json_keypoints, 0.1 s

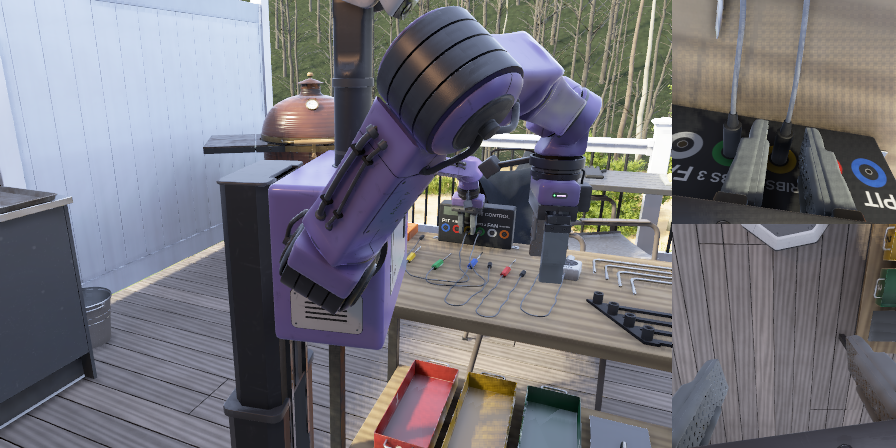R 350 -80 299, 0 0 -100, 0 100 0, 94. L 262 816 61, 4 21 -98, -98 20 1, 27. Base. Camera 219 -807 563, -23 93 -29, 97 24 -1
{"right": {"points": [349.5, -80.0, 418.6, 349.5, -137.0, 298.6, 349.6, -23.0, 298.6]}, "left": {"points": [257.2, 790.8, 178.6, 238.7, 820.5, 61.5, 284.4, 811.3, 61.2]}, "base": [0.0, 0.0, 0.000]}

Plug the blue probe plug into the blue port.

{"right": {"points": [349.8, -79.6, 418.6, 349.8, -136.6, 298.6, 349.7, -22.6, 298.6]}, "left": {"points": [257.8, 785.6, 188.3, 239.2, 815.1, 71.1, 284.9, 805.9, 70.8]}, "base": [0.1, 0.0, 0.000]}
